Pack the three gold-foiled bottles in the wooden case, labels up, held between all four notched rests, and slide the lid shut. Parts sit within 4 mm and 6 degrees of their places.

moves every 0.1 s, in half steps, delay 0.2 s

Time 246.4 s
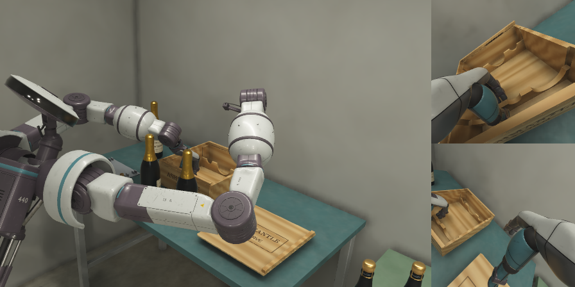C522 R544657615500600499541501591119t521486652i530630654m506630655e521659493 L479722673493599493434490426020t522463653i530422655m506422655e354649688

L500406500e494448491
L500402500e495448490
L500402500
L499420497
L500436500
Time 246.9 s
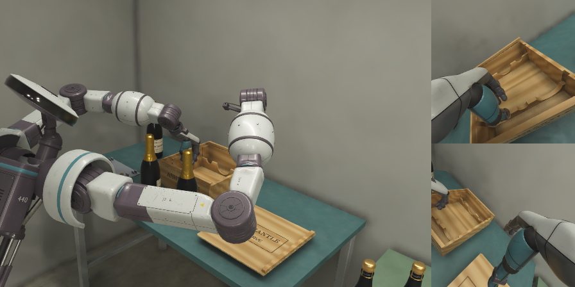C522 R544657615500600499541500591119t521486652i530630654m506630655e521658493 L479700673493600493434490425020t522463653i530422655m506422655e352637687

L500464500
hold
hold
hold
hold
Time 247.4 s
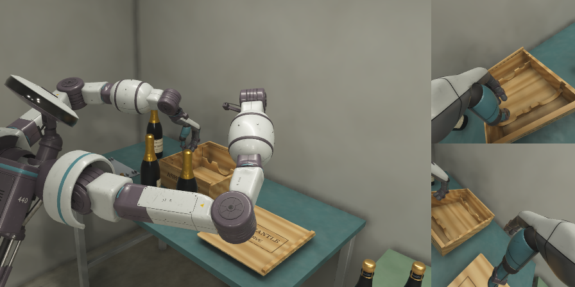C522 R544657615500600499541500591119t521486652i530630654m506630655e521658493 L479686673493599493434490425020t522463653i530422655m506422655e352631685

B500500499
B499499490
B496496474
B493494456
B491492443
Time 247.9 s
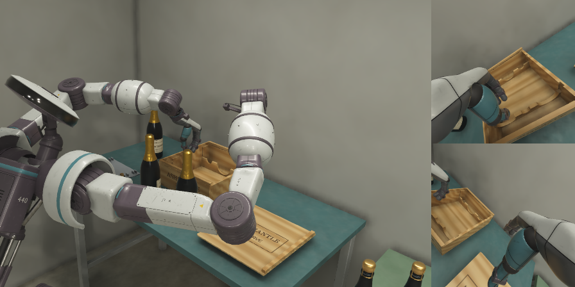C522 R545657612500600499542501591119t521486652i530630654m506630655e521658491 L481687671493599493433490427020t522463653i530422655m506422655e353631685

B489491434
B489490432
B490491437
B492493449
B495495464
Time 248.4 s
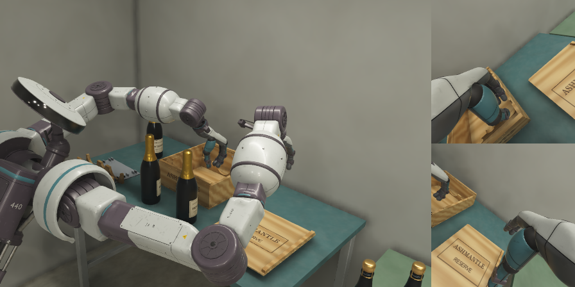C522 R560657561500600500561500579119t521486652i530630654m506630655e510659452 L510687632491599495419490443020t522463653i530422655m506422655e385631675

B498498482
hold
hold
hold
hold
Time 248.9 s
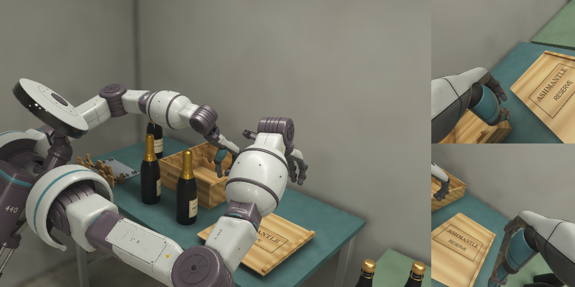C522 R562657540500600500568500574119t521486652i530630654m506630655e501659431 L518687616491599496414490450020t522463653i530422655m506422655e402631667

hold
hold
hold
hold
R494502506506500506500t500502501i500498501m500497500 L496488500t500503500i500497500m499496500
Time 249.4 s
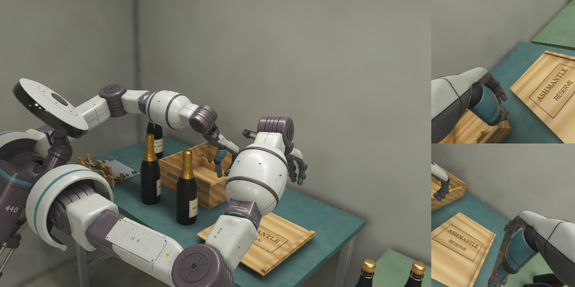C522 R562657540500600499568500574119t521486652i530630654m506630655e501659432 L518687616491599495414490450020t522463653i530422655m506422655e402631668

R485504512512500515500t500505501i500495501m500495500 L490472496500498500500t500506500i500494500m499493500
R478506517520500522500t500504501i500496501m500495500 L486458496501496498500t500510500i500490500m500490500
R473506521525500527500t500505501i500495500m500495500 L482450496501494498500t500511500i500489500m500489500
R472510523526498530500t500504501i500499500m500499500 L480448497501494498500t500512500i500489500m500489500e486464496
R473510525526498530500t500509502i500496501m500499500 L482446496500494500500t500510500i500491500m500491500
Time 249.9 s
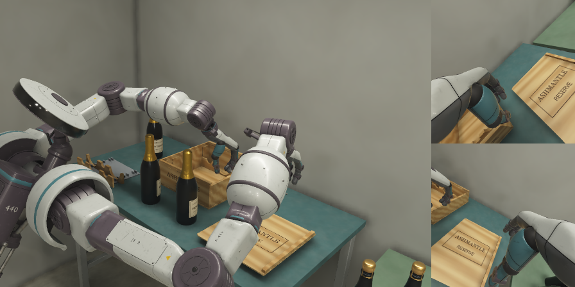C522 R558658543489599509568501574114t521491653i530625655m506626654e502661432 L516681615492600496415491448035t521470653i530414655m506414655e401629668

R473510525526500530500t500501500i500499500 L482446496500494500500i500494500m500494500
R471510524526500530500t500503500i500496500m500498500 L480448495500494500500
R471510524526498530500t500505501i500495501m500496501 L477450495503494499500
R470512526528498531500t500498499i500502499m500499500 L474450493503492499500e483464494
R470512526528500531500 L472452492501492498500e484464492
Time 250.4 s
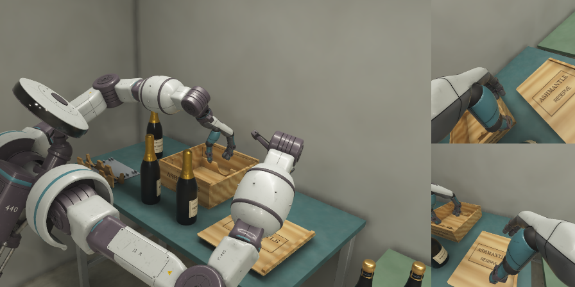C522 R550660551464588531567501575104t522496654i530620655m506623654e502673433 L511667614493600496418492444058t521481653i530403655m506403655e397621667

R470512526526500530500 L470452491501492498500e483466494
R470512526526498530500i500501500 L468454492501490498500e483468494
R471512527526498530500 L465454492503490499500
R470514526526500530500 L463458491503490499500
R470514526527500529500 L463458491501488498500
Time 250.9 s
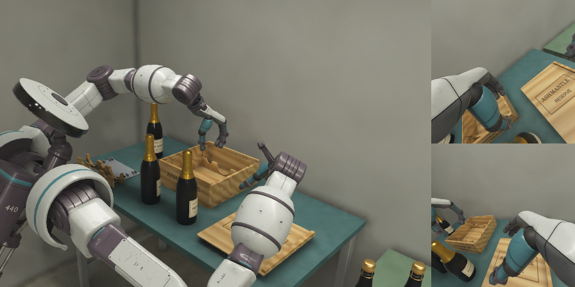C522 R541662558442566548565501576108t521494653i530622654m506623654e501691435 L503654612496600497422494437058t521481653i530403655m506403655e392612666

R469516528527498529500 L461462490501488498500
R469514528526498530500 L460462489501488498500
R469514528526500530500 L455472489503486499500e475468494
R469516528526500530500 L451486488503486499500e474470496
R468516529528498531500 L451506488503486499500
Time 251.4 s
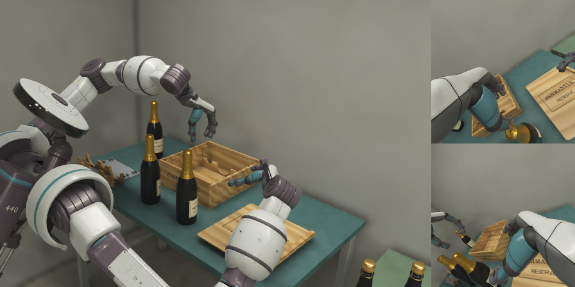C522 R532664566429536560565501576108t521494653i530622655m506623654e497712441 L494644610498600498429497429058t521481653i530403655m506403655e387605665

R468514529526498530500 L455522489501486498500
R473514525522500525500 L465528492501488498500
R478510520516500519500 L474522493503492499500
R489506510510500511500 L484512495502496501500
R496502502
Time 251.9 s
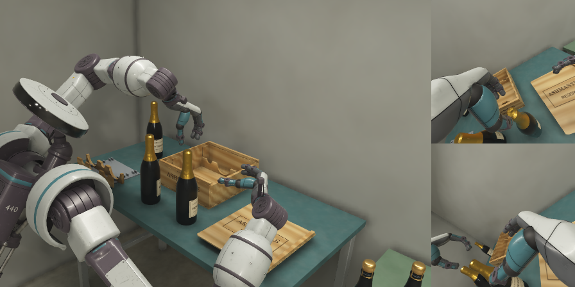C522 R524666573423505564564500577108t521494653i530622655m506623654e488733448 L482647607501600499438500421058t521481653i530403655m506403655e381601666

L500502500
hold
L500504500
L501516498
L499534497
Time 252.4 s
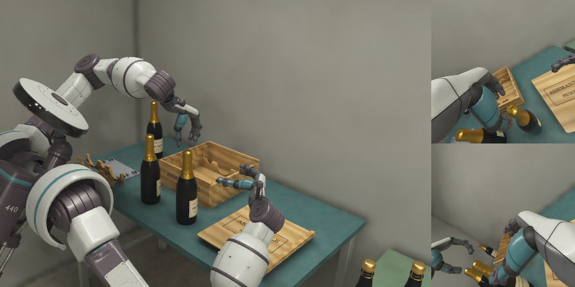C522 R523667574423500564564500577108t521494653i530622655m506623654e486736450 L481649607500600500439500421058t521481653i530403655m506403655e381601666

L499550497499500502500e507516507
L500558500t500497500i500502500m500502500e507518507
L500558500t500494500i500505500m500505500
L500554500i500505500m500505500
L500542500t500496500i500505500m500505500
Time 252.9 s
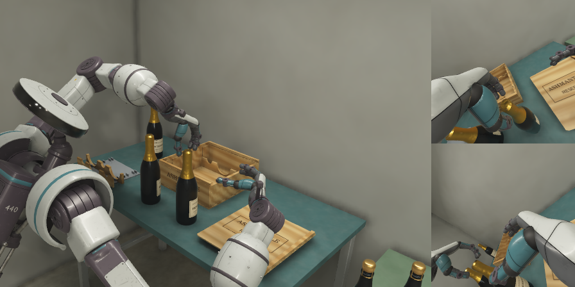C522 R523667574423500564564500577108t521494653i530622655m506623654e486736450 L481659606499600500439499421056t521480653i530404655m506403655e383605667

L500530500t500498500i500502500m500501500
L500516500t500493499i500505499m500502499
Lt500499500i500501500m500501500
Lt500498500i500503500m500502500
Lt500495499i500505499m500504499
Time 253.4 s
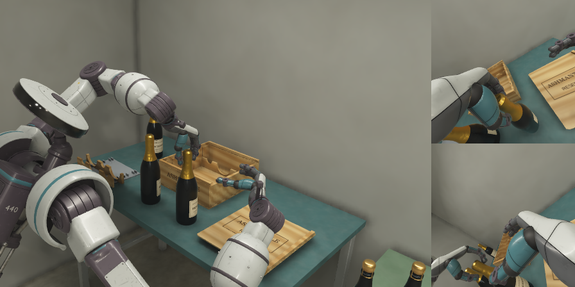C522 R523667574423500564564500577108t521494653i530622655m506623654e486736450 L481668606499600500439499421042t522473653i530411654m506409654e385609669

Lt500499500i500502500m500502500
Lt500496500i500504500m500505500
Lt500495501i500506501m500507501
Lt500491500i500510500m500510500
Lt500490500i500499500m500511500
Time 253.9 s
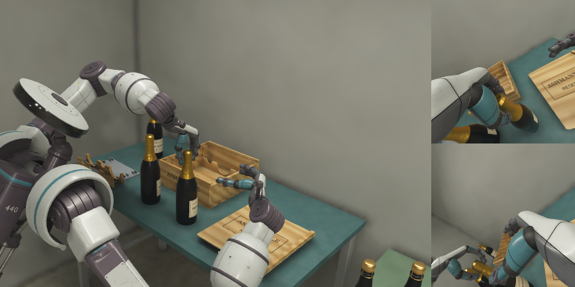C522 R523667574423500564564500577108t521494653i530622655m506623654e486736450 L481667606499600500439499421035t522470653i530415654m506413654e385609669

Lt500499500i500504499m500500499
L498502499t501490497i500510497m500500499
L500502500t502481494i500518495m500502498
Lt502480494i500518495
Lt502479494i499519495m500505498
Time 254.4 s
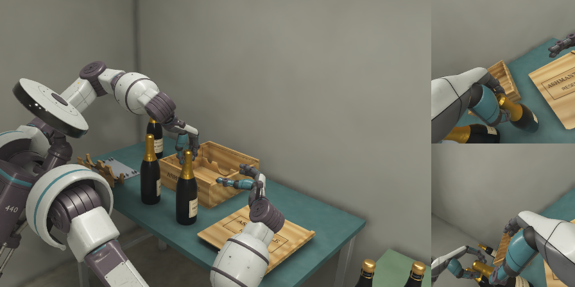C522 R523667574423500564564500577108t521494653i530622655m506623654e486737450 L481667606499600500439499421026t522465653i530416655m506421654e385609669

Lt502478494i499520495
Lt502476493i499521494m500504499
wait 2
L500498500m501502499
L500492500
L500486500
L500476500
R498498499 L500460500e491478492
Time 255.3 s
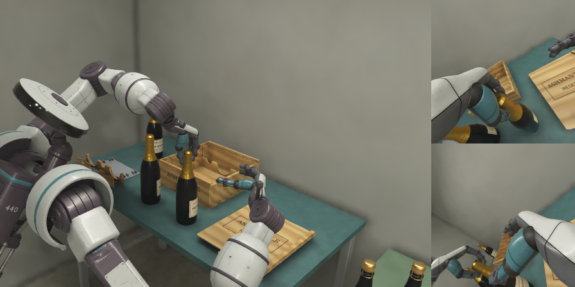C522 R523667574423500564564500577108t521494653i530622655m506623654e486737450 L481667606499600500439499421023t521465653i530417655m506424653e385609669

L498446499
L497436498
L497448498t504476492m500504498
L498466499
hold
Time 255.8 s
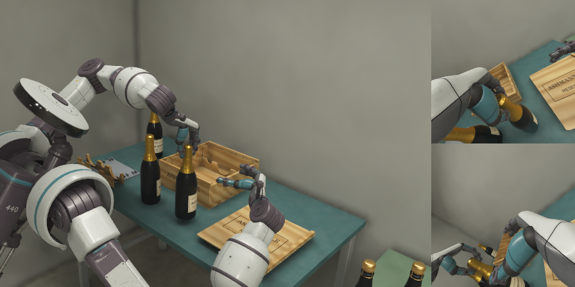C522 R523666574423500564564500577108t521494653i530622655m506623654e486736450 L481660606499600500439499421024t521464653i531417655m506424653e383606667

hold
hold
hold
hold
hold
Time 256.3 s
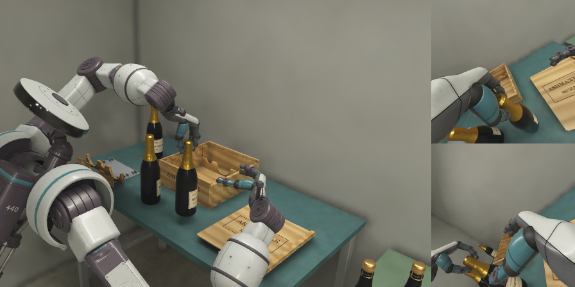C522 R523667574423500564564500577108t521494653i530622655m506623654e486736450 L481657606499600500439499421023t521464653i531417655m506424653e383605667

hold
L498488496
hold
hold
L498490499t505476492i499522493m500503499
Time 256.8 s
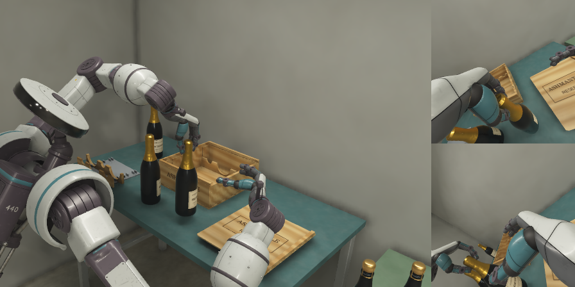C522 R523667574423500564564500577108t521494653i530622655m506623654e486736450 L481657606499600500439499421023t521464653i531417655m506424653e383605667

L500488500500504500500
L500482500501508498500
L501476498501516498500
L502470497500522500500
L504466498500528500500e482506514
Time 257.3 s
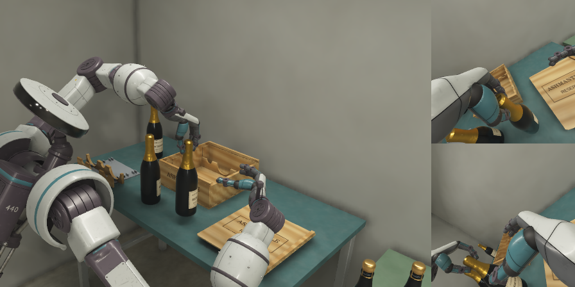C522 R523667574423500564564500577108t521494653i530622655m506623654e486736450 L481656606499600500437499422023t522464653i531417655m506424653e382605667

L505462496499534497500e478508517
L505458496499538497500e484522523
L505456496498538499500e498542527
L507458497498538499500e503546525
L508460498498538499500e497534520
